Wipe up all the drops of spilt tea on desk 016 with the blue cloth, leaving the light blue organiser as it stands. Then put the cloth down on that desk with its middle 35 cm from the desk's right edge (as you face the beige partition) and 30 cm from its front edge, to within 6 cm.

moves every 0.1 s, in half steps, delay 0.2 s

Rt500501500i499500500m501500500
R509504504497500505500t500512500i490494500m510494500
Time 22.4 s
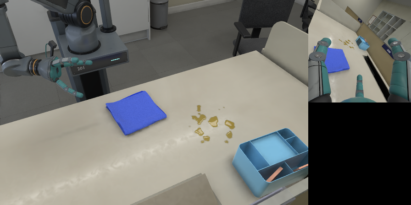C544 R435629422599507488489486402142t500418647i571541647m429541647e380548446

R524512505495500512500
R546524509490498524500t500510499i491495499m509495499
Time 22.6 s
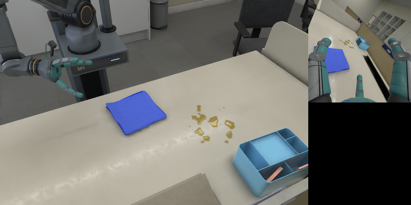C544 R435629422599508488489485402140t500422647i567539647m433539647e381548446

R567536514487496533500t500507499i491495499m509495499
R580544518485496540500t500506500i490495500m510495500
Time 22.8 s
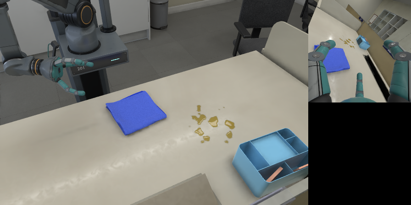C544 R437631422599511488490483402125t500429647i561535647m439535647e382548446

R585548519484496544500t500505500i490494500m510494500
R585550519486494546500t500506500i495497500m505497500
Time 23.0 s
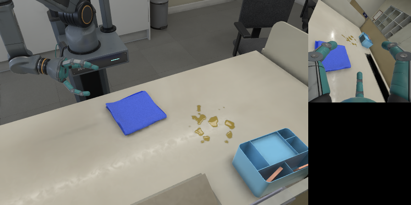C544 R445635424597523489494477403111t500435646i554532646m446532646e389544446

R584552517486494546500t500507500i497498500m503498500
R582556518488494545500t500499500i498499500m502499500
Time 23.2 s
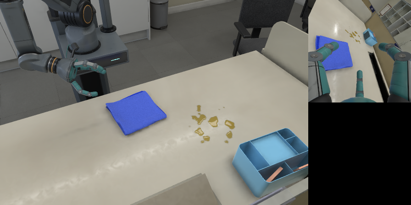C544 R452640425593534489499472404101t500438646i549529647m451529647e397541447

R582558518491494546500t500507501i484491499m516491499
R580562518493494548500t500503500i499499500m501499500
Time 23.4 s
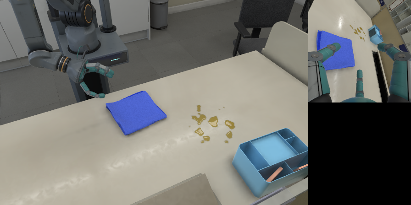C544 R459645427588546489504469405098t500441647i549528647m451528647e405539448

R580566516495494547500t500510500i493496500m507496500
R576572517495494547500t500501499i507504500m493504500
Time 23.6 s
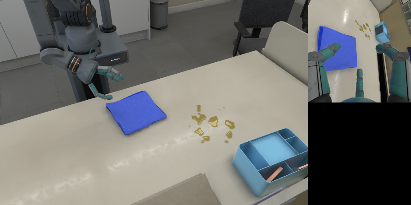C544 R466651428581557490511468406084t500444647i541524646m459524646e414538449

R573576516498494549500t500499500
R565578514499496546500
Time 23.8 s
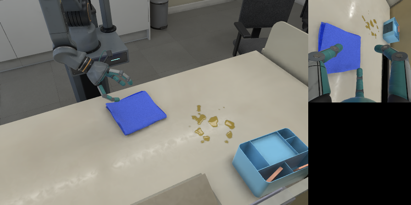C544 R472657429573567490517468407083t500448647i542524647m458524647e424538450

R556578513500500544500
R543570510501502539500
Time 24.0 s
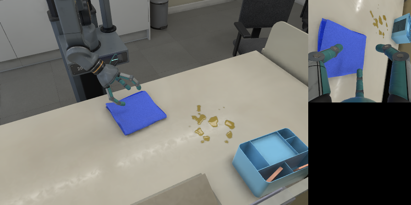C544 R478664430563577491523471407092t500445647i547527646m453527646e433539450

R532560509501502533500
R520540505
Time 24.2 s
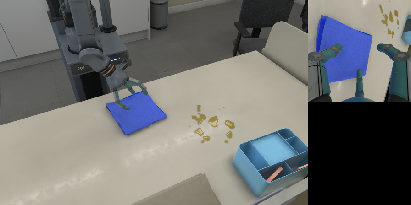C544 R481669431556582491525473407094t500445647i547527646m453527646e437540451

R509522504501500510500
R502506501499500504500
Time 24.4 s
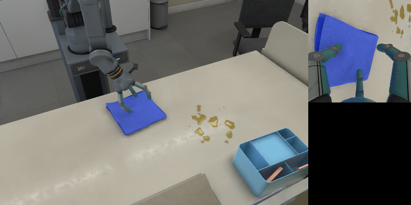C544 R484675432547588492527476407094t500445647i548527646m452528646e446543451

hold
hold
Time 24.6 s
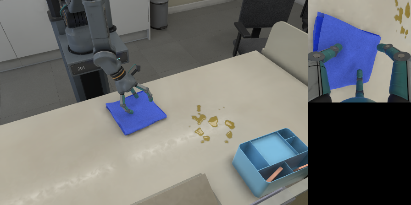C544 R484677432546589492528477407094t500445647i548527646m452528646e447544451

hold
R498500501t500505500i495497500m505497500
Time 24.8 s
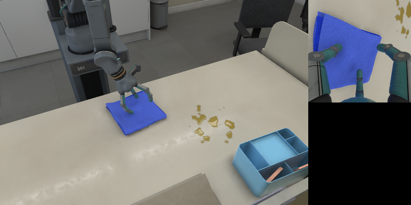C544 R484676432545589491528477407094t500445647i548527646m452528646e448544451

R498504501
R498508501t500505500
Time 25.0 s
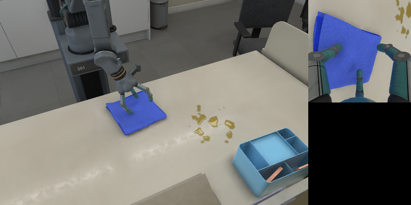C544 R484677432545589491528477407092t500446647i547527646m453527646e448544451

R499512498t500501500
R499514498t500509499i488493499m512493499
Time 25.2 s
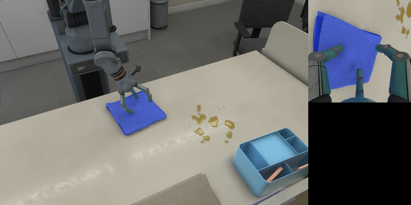C544 R484677432545589491528477407084t500449647i543525646m457525646e448545451

R500514500t500501500i499499500m501499500
R498512501t500510499i489493499m511493499
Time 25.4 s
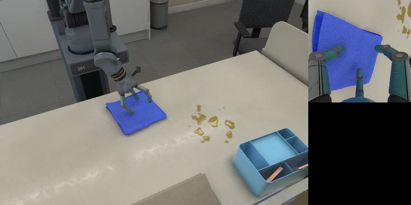C544 R484679432545589491528477407078t500452647i541523646m459523646e448546450

R498512501t500498500i504503500m496503500
R498512501t500497500
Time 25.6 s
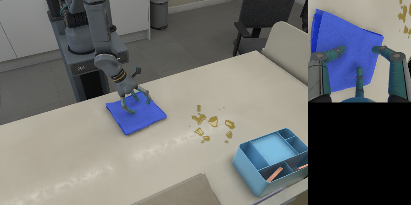C544 R484680432545589491528477407071t500455646i537521646m463521646e449547449

R500514500
R500514500
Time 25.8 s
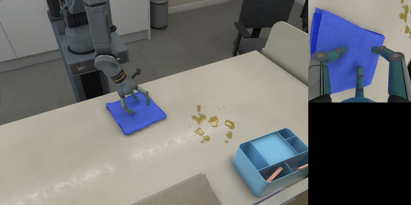C544 R484681432545589491528477407074t500454646i538522646m462522646e449548448

R500514500
R498512501
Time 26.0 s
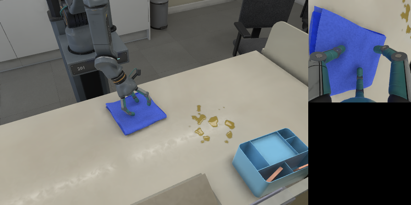C544 R484682432545589491528477407079t500452646i541524646m459524646e450549447

R498512501
R500498500m499500501
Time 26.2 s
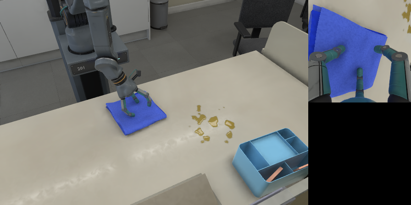C544 R484683432545589491528477407079t500452646i541524646m460524646e450550446

Rm498499501
hold
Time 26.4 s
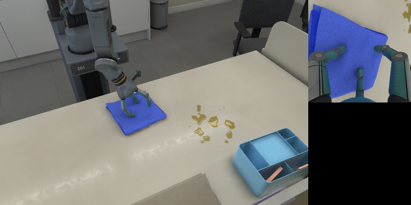C544 R484683432545589492528477407078t500453646i541524646m460525646e450550446

Rm498499501
hold
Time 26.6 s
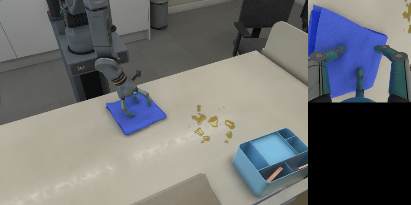C544 R484683432545589491528477407079t500452646i541524646m459524647e450550447

Rt500499501
Rt500500501i499499501m500499500
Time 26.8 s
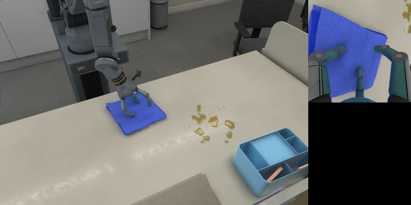C544 R484683432545589491528477407079t500452646i541524646m459524647e450550447

R498502501t500505500i496497500m504497499
R498504501
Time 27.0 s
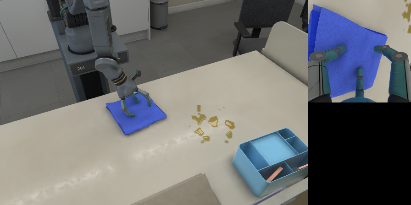C544 R484683432545589491528477407079t500452647i541524646m459524647e450550447

R500506500t500505500i496497500m504497500
Rt500505500i496498500m504497500
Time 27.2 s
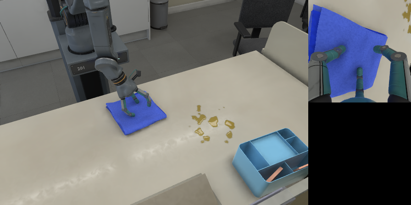C544 R484683432545589491528477407073t500455647i538522646m462523646e450550447

R500504500t500505500i496498500m504497500
R500506500t500505500i496498500m504497500
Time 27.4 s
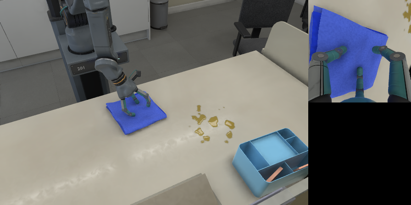C544 R484684432545589491528477407068t500458647i536521646m464522646e450550446

Rt500505500i496498500
Rt500505500i496498500m503497500
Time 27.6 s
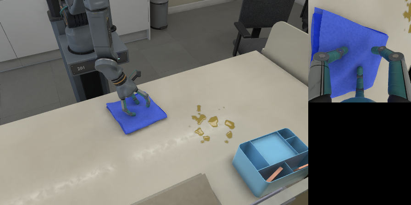C544 R484684432545589491528477407063t500461647i534520646m466521646e450550446

Rt500505500i496498500m503497500
Rt500505500i496498500m503497500
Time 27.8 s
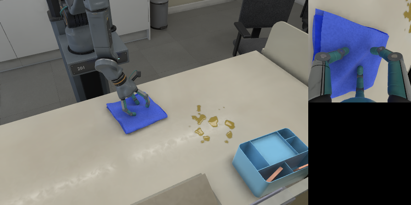C544 R484684432545589491528477407058t500464646i532518646m468520646e450550446

R500504500t500505500i496498500m503497500
Rt500504500i496498500m503497500
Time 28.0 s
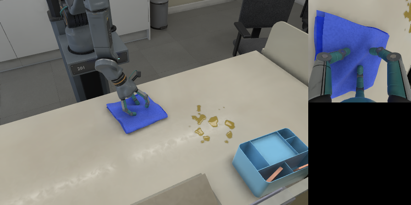C544 R484684432545589491528477407053t500467646i529517646m469519646e450550446

Rt500504500i496498500m503497500
R500504500t500504500i496497500m498499500
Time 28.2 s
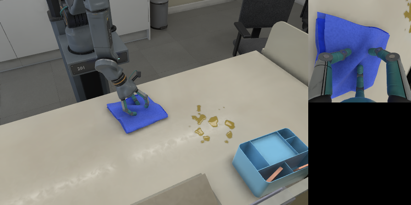C544 R484684432545589491528477407048t500470646i527516646m471519646e451551446

Rt500504500
R500504500t500504500i496497500
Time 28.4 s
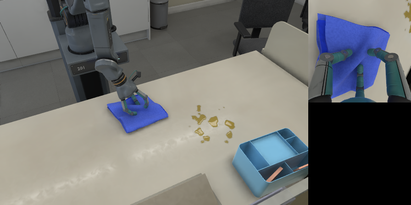C544 R484684432545589491528477407043t500472646i525515646m472518646e451551446

R500504500t500504500i496498500
Ri496498500
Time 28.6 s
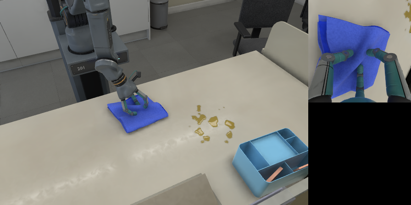C544 R484685432545589491528477407040t500475646i523513646m472518645e451551446

R500504500t500503500i496498500m497500501
R500506500t500503500i496498500
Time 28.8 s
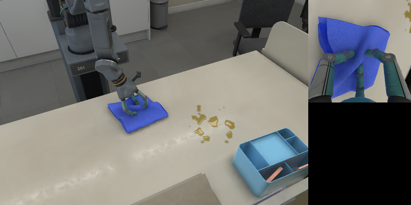C544 R484685432545589491528476407037t500477646i521512646m472518645e451551446

Rt500503500i496498500
Rt500503501i496497500
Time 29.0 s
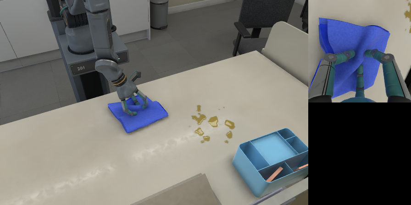C544 R484685432545589491528476407035t500479646i519511646m472518645e451551446

Rt500503501i496497500
Rt500504501i496497500
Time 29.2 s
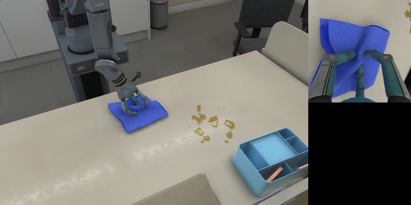C544 R484685432545589491528476407031t500481646i517510647m473518645e451551446

Rt500505500i495497500
R500506500t500505500i495497500
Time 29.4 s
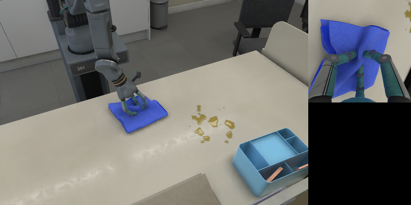C544 R484685432545589491528476407028t500483647i515509647m473518645e451551446

Rt500505500i494497500
R500504500t500506500i493496499
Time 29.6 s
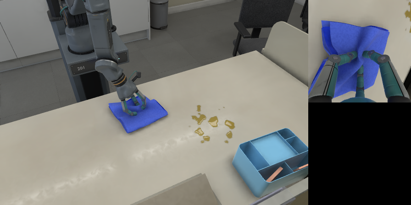C544 R484685432545589491528476407026t500486647i513508648m473518645e451551446

R500502500t500506499i492495498
Rt500503499i495496498
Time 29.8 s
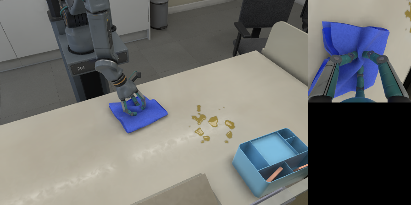C544 R484685432545589491528476407023t500488648i512508649m473518645e451551446

Rt500515492i479486486m514489496
Rt500527482i466478470m529481485
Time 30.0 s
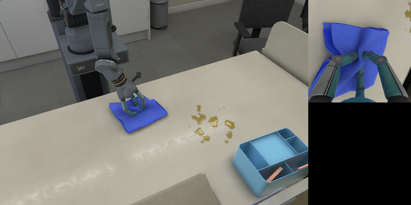C544 R484685432545589491528476407023t500489648i511509649m473518645e451551446

Rt500533475i460474458m536477476
Ri461473459m527483481
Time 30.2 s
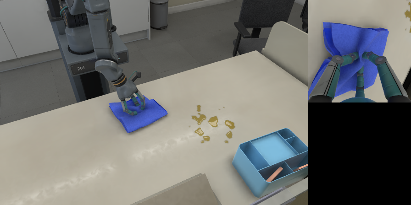C544 R484685432545589491528476407011t500492646i508509648m483511642e451551445

Rt500531477
hold
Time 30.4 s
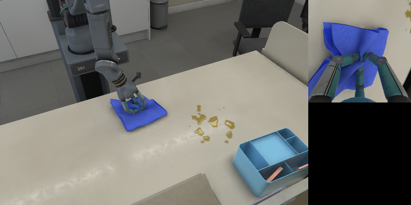C544 R484685432545589491528477407009t500492646i508510647m485510641e451552445

hold
R504500501
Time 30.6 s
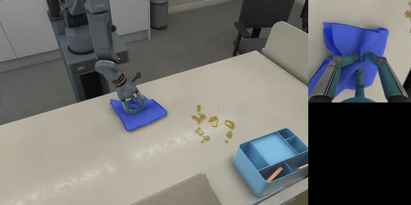C544 R484685432545589491528477407009t500493646i508510647m485510641e451552445

R522502496500498500500
R543504491500494500500
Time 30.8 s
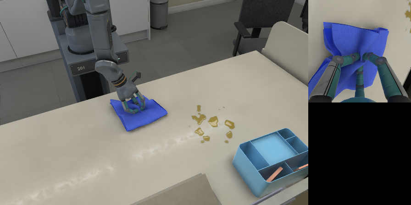C544 R484685432545589491528477407009t500493646i508510647m485510641e451552445

R569504486501492498500
R588506480501492498500
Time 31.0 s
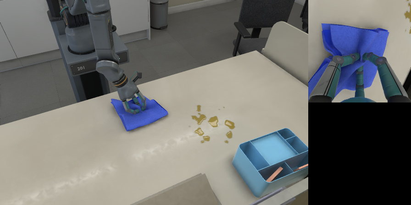C544 R487686431546589492529477407009t500493646i507510647m485509641e453552446

R600506479499494496500
R604504478499496496500
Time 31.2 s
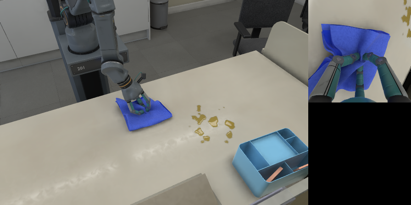C544 R494686430546588493531477408009t500493646i507510647m485509641e456553447

R605504480
R606504479499498498500
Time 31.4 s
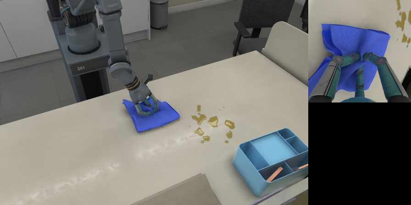C544 R502686428547588494532476408009t500493645i507510647m485510641e460555448

R607504481499496496500
R606502485
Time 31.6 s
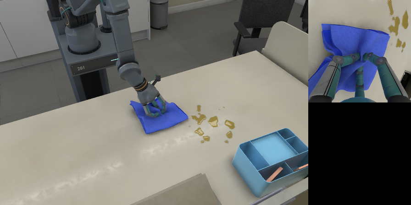C544 R511686426548588494533476409009t500493645i507510647m485510641e464557450

R606504492501496496500
R606504500501496496500
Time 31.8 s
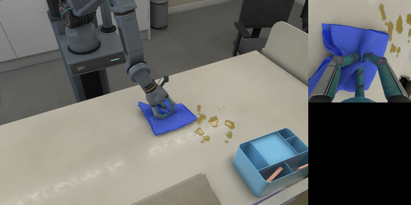C544 R520686425549587494534475409009t500493645i507510647m485509641e468559451

R606504506501494496500
R606504513499494498500
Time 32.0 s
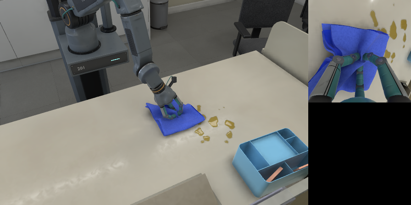C544 R529686424550587495534475409009t500493645i507510647m485509641e472562453

R608504518499494498500
R606504521499494498500i462472460
